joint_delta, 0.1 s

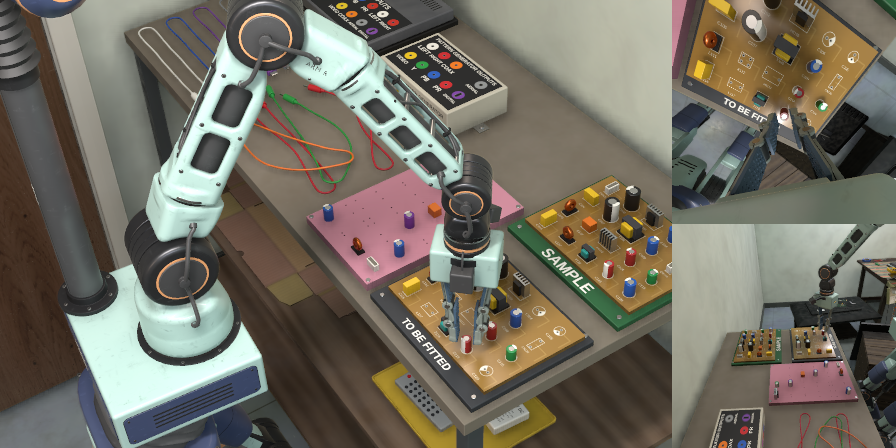R joints 4 23 -20 122 13 37 -83, 403 -146 52, 0 0 -100, 76 -65 0, 23. Torso joints 364. Camera -176 -1094 1312, 28 68 -68, 89 -44 -7

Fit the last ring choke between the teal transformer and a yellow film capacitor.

R486479498503485516509495
